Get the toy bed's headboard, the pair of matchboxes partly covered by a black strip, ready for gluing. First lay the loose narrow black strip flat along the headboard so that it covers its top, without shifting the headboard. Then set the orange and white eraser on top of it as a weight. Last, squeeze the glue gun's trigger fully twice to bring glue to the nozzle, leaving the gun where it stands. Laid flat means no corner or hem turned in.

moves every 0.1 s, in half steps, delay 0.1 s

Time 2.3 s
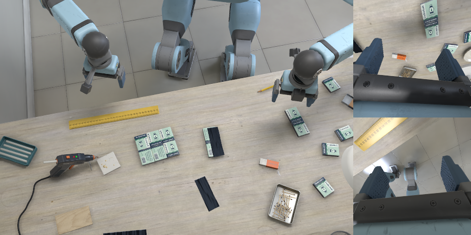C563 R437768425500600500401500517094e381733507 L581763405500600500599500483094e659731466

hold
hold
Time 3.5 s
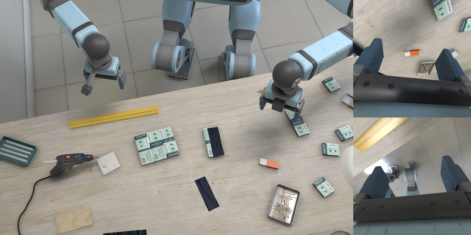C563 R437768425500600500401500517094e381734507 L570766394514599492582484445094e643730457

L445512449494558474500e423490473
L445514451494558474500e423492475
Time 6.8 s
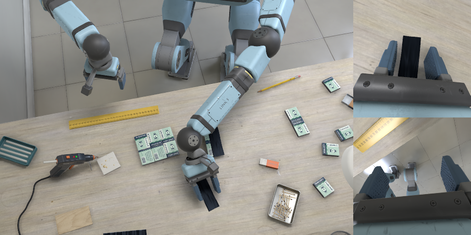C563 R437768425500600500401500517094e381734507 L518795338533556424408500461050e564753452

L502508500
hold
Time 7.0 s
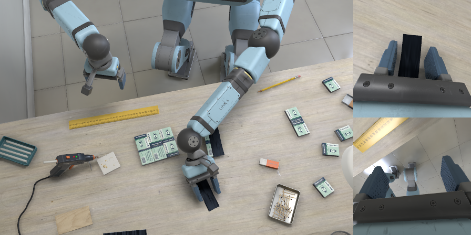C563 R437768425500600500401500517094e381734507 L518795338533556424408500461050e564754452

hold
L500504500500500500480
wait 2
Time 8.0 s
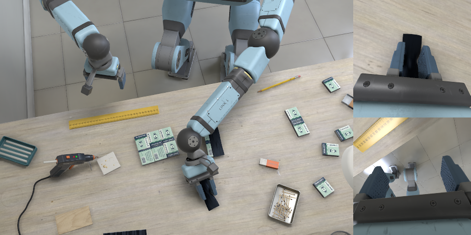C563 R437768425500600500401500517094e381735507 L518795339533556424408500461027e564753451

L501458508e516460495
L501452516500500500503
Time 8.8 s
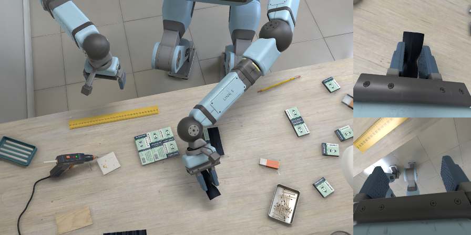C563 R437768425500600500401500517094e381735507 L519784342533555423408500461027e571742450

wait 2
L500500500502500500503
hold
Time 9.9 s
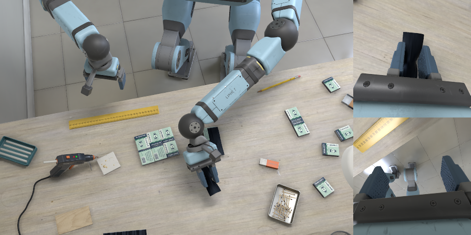C563 R437768425500600500401500517094e381735507 L519784348529560425407501464026e581736448

L508496586523516508500
L508496588523516506500
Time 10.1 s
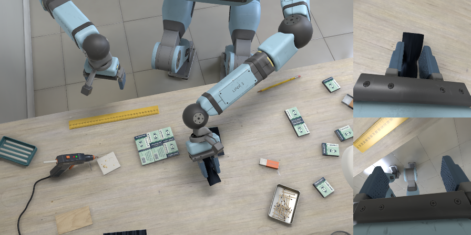C563 R437768425500600500401500517094e381735507 L520783357523566429405501470029e591730448

R500500500 L510498587523516506500
L508500586523516506500e565476504
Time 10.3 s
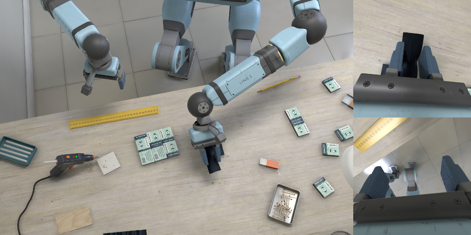C563 R437768425500600500401500517094e381735507 L521783367518572433403501476029e599728448

L506514568518512504500e547488504
L504528546512508503500e528504499
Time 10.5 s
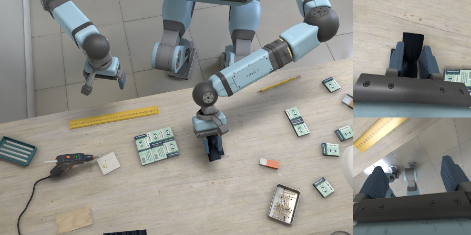C563 R437768425500600500401500517094e381734507 L522783376512577438402501481029e604726449

L502540522e512516497
L501540506e500516496
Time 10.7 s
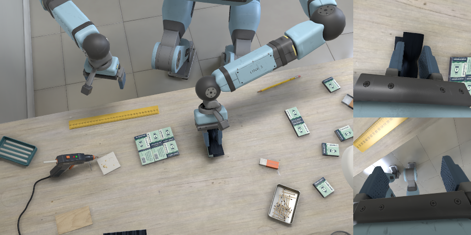C563 R437768425500600500401500517094e381735507 L522787380510580440401500484029e606727448

L498530500
L498518500
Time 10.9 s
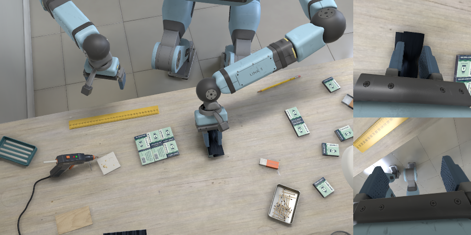C563 R437768425500600500401500517094e381734507 L522791380510580441401501484029e606729448

L500510500
hold
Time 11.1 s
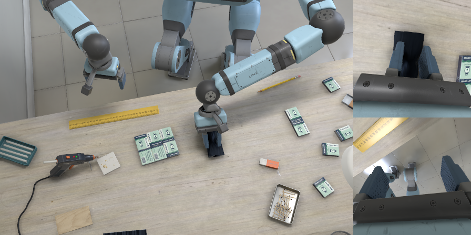C563 R437768425500600500401500517094e381734507 L522792380510580441401500484029e605729448

hold
hold
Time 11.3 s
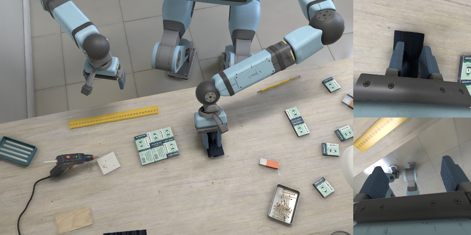C563 R437768425500600500401500517094e381734507 L522793380510580441401500484029e605730448

L500500500500500502519
hold
hold
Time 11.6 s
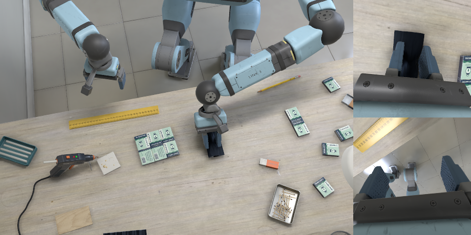C563 R437768425500600500401500517094e381734507 L522793380509580441401500484029e606730448

hold
hold
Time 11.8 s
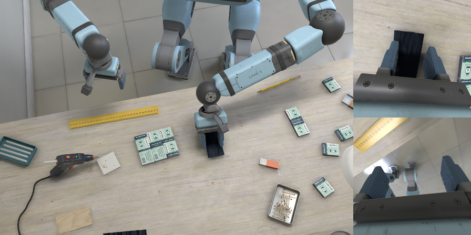C563 R437768425500600500401500517094e381734507 L522793380509580441401500484048e606730448

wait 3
L500480500502498500500
L502462500502494502500
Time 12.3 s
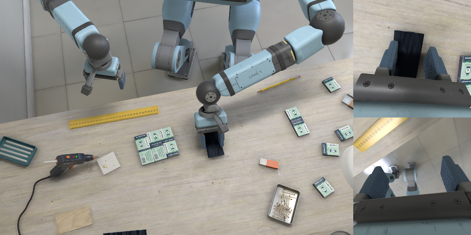C563 R437768425500600500401500517094e381735507 L522792380510580441401500484048e606729448

L510452499507486505500
L520454496511476509500
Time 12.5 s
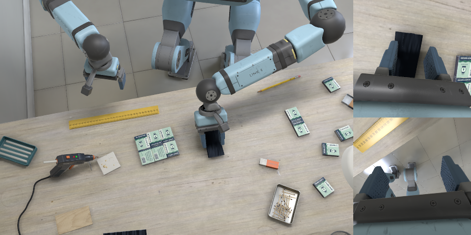C563 R437768425500600500401500517094e381734507 L523787380511581442402499480048e606727448

L535468489513470513500
L545484484515470513500e520498502
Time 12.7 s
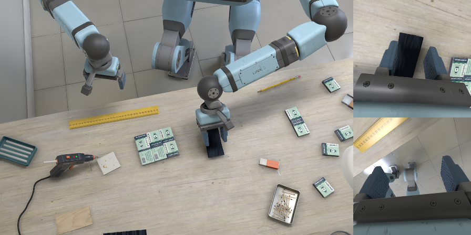C563 R437768425500600500401500517094e381734507 L525782379513584447405496470048e608727449

L553496483515470513500
L551498485513470513500
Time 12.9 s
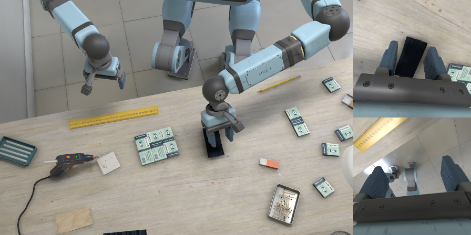C563 R437768425500600500401500517094e381734507 L531781377514588454409494459048e611727449

L551502483513468513500
L551504483513468513500
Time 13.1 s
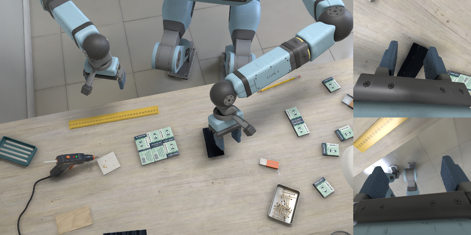C563 R437768425500600500401500517094e381734507 L537781376515591460415491448048e613728449

L549506483513470513500
L549506485515470513500e516512499
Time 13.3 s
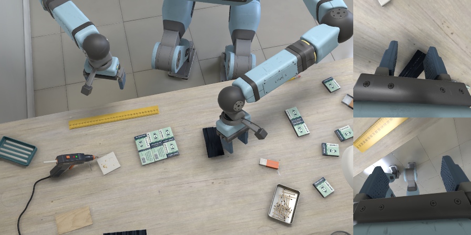C563 R437768425500600500401500517094e381734507 L542782374515593467422490438048e616730449

L545506486515470513500e514508501
L545508486513470511508
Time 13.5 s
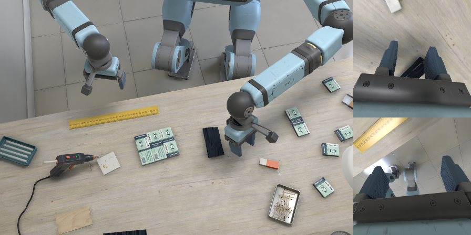C563 R437768425500600500401500517094e381735507 L547782372513596474431491428048e618731449

L545510486513470511500
L543510486513470513500
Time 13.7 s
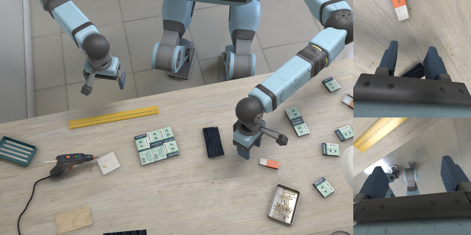C563 R437768425500600500401500517094e381735507 L552783371512597481440492420056e620733449

L543510486513468513500
L543510486513468513500
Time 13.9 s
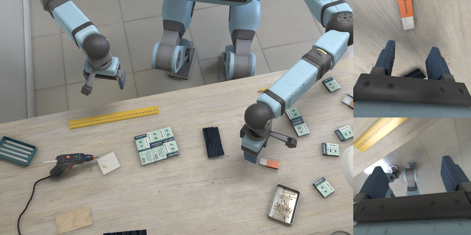C563 R437768425500600500401500517094e381735507 L557784369509599487450493414056e621735449

L541512486513472511500
L537510487513474511500
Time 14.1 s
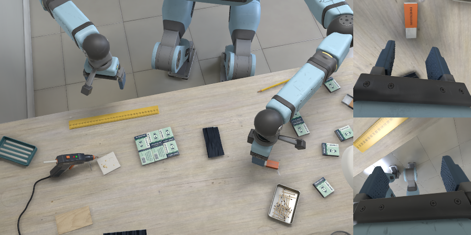C563 R437768425500600500401500517094e381735507 L562786368505600493461496408056e623737449

L527508491511480509500e504506500
L518506494507488505500
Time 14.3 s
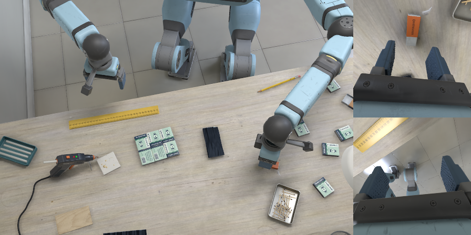C563 R437768425500600500401500517094e381734507 L566787366502600498470499405056e623738449

L508500497502494502500
hold
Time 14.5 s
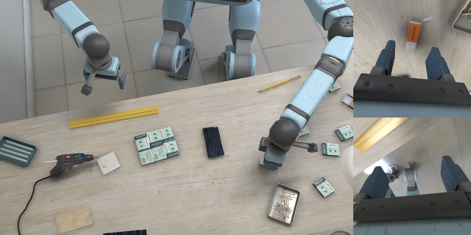C563 R437768425500600500401500517094e381734507 L567787366500600500474500403056e623739449

hold
L502516498500500500488
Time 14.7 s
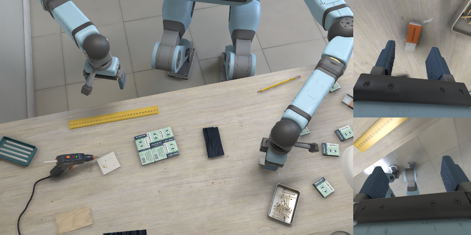C563 R437768425500600500401500517094e381734507 L567787366500600500474500403056e623739449

L502532498500500500482
L502540500
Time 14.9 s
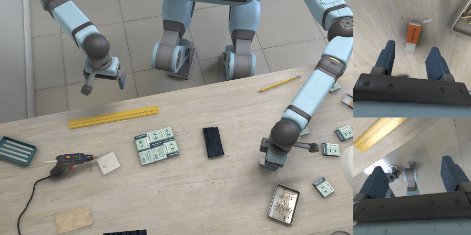C563 R437768425500600500401500517094e381735507 L567789366500600500474500403056e623740448

L500538500
L500532500
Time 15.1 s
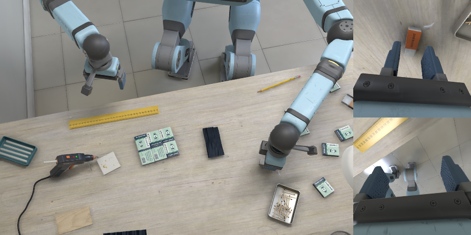C563 R437768425500600500401500517094e381735507 L568794366500600500474500403038e624743448

L500526500
L500514500
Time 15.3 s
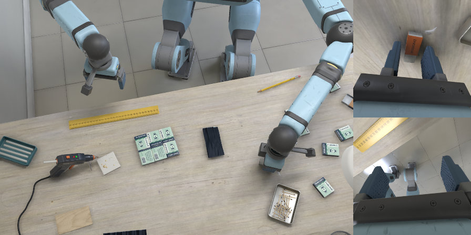C563 R437768425500600500401500517094e381734507 L568797365500600500474500403038e624744448

hold
L500500500
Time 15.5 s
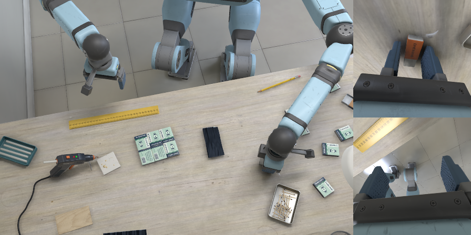C563 R437768425500600500401500517094e381734507 L568798365500600500474500403038e624745448

hold
L500500500500500500478
hold
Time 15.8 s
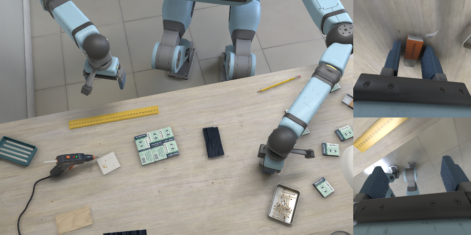C563 R437768425500600500401500517094e381735507 L568798366500600500474500403038e624745448

hold
hold
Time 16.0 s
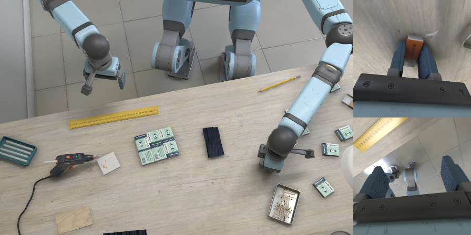C563 R437768425500600500401500517094e381735507 L568798366500600500474500403021e624745448

L500498500
L500486500
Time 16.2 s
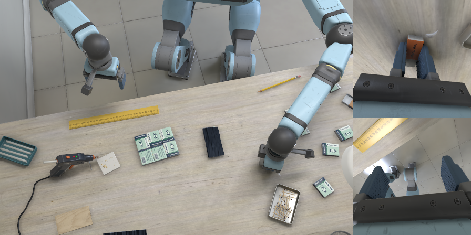C563 R437768425500600500401500517094e381735507 L568798366500600500474500403021e624744448

L498470502500502500494
L488456505500508500500e496476502
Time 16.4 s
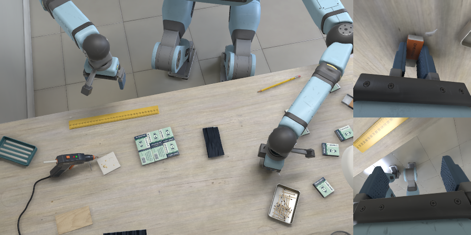C563 R437768425500600500401500517094e381735507 L567795366500600500474500404021e624743448

L479452508500516500500e490472501
L477464508500516500500e490480501
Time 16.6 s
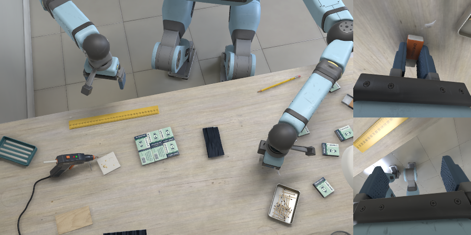C563 R437768425500600500401500517094e381734507 L565790367500600500468500405021e623740448

L485480507500510500500
L492492503500506500500
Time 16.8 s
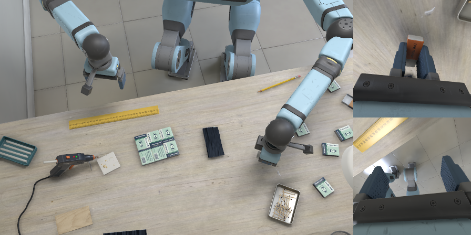C563 R437768425500600500401500517094e381735507 L563787367500600500464500407021e622739448

hold
hold
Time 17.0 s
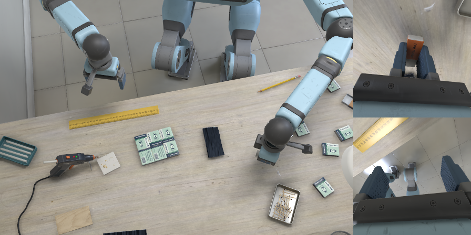C563 R437768425500600500401500517094e381735507 L563787367500600500463500407021e622739448

hold
L492500505500506500500
L481498508500514500500
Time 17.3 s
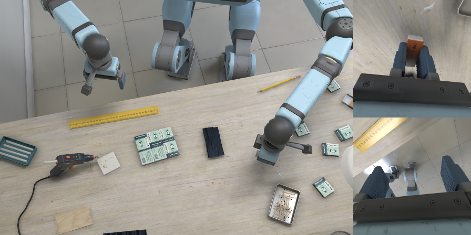C563 R437768425500600500401500517094e381735507 L563787367500600500462500407021e622739448

L469498513500522500500
L461498516500526500500
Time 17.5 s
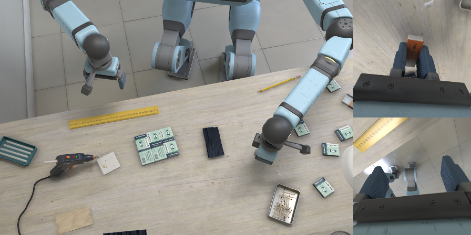C563 R437768425500600500401500517094e381735507 L560787369500600500456500410021e621739448

L455498518500530500500
L454498520500534500500e480496496
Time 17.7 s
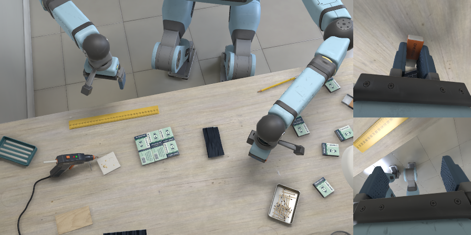C563 R437768425500600500401500517094e381735507 L555787370500600500447500415021e619739448

L452498521500534500500e478490498
L452496521500534500500
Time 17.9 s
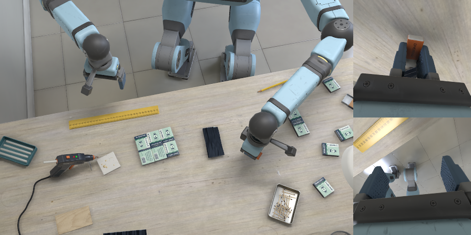C563 R437768425500600500401500517094e381735507 L550787373500600500436500423021e616738447

L454498520500534500500
L451500519500534500500
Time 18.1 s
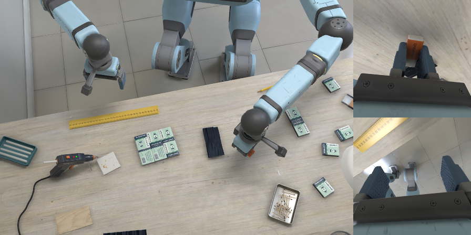C563 R437768425500600500401500517094e381735507 L545786375500600500426500432021e614738447

L451498519500534500500
L452498521500534500500
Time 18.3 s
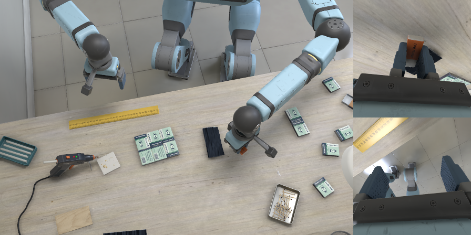C563 R437768425500600500401500517094e381735507 L540786377501600500418500443021e611738447

L452498521500534502500
L454498520500534500500e474498498
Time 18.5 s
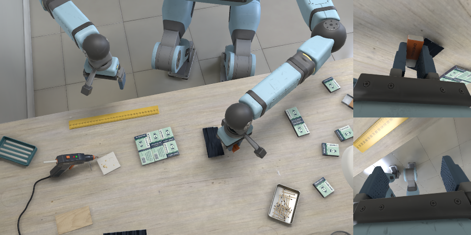C563 R437768425500600500401500517094e381735507 L534786380500600500411500454021e608739446

L454500520500534500500e472496499
L453502518500532500500e470500499
